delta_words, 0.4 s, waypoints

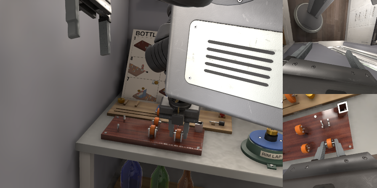R 137 454 887, 8 94 33, 97 0 -24, 30. L -92 136 641, 12 84 -52, -39 -44 -81, 110. Camera 1358, 2 35 94, 100 -5 0

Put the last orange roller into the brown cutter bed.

R left 1 up 9 near 3 open 9
